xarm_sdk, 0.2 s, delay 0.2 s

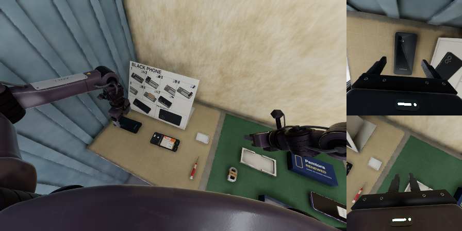R 404 -316 1007, 48 13 -87, 25 -97 0, 25. L 506 325 928, 4 12 -99, 96 -29 0, 98. Base. Head 5 54. Camera 128 6 1512, 58 5 -81, 9 -100 0
right.set_servo_cartesian([403.8, -315.8, 1007.5, -179.8, -30.1, 14.6])
right.set_gripper_position(197)
left.set_servo_cartesian([506.1, 325.0, 928.0, 180.0, -7.3, 73.4])
left.set_gripper_position(756)
base.move(0.0, 0.0, 0.0)
head.move(5.1, 54.0)

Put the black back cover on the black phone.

right.set_servo_cartesian([403.9, -315.7, 1007.4, -179.7, -30.1, 14.5])
left.set_servo_cartesian([506.3, 324.5, 911.4, 179.9, -7.3, 73.5])
left.set_gripper_position(656)
head.move(5.2, 54.0)
